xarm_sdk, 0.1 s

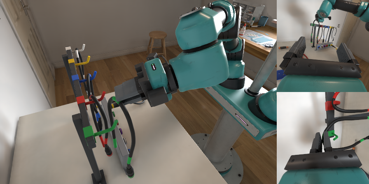R 806 208 419, 92 -19 -34, -36 -11 -93, 9. L 348 405 339, 85 -46 28, -47 -88 0, 94. Camera 864 480 665, -25 -72 -65, -94 33 1
right.set_servo_cartesian([806.4, 207.6, 419.1, -110.2, -9.6, -98.2])
right.set_gripper_position(81)
left.set_servo_cartesian([347.5, 405.3, 339.2, -0.7, -74.0, 152.5])
left.set_gripper_position(850)

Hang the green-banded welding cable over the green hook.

right.set_servo_cartesian([830.9, 203.2, 398.8, -108.6, -8.7, -98.4])
right.set_gripper_position(0)
left.set_servo_cartesian([347.6, 405.3, 339.2, -0.7, -74.0, 152.4])
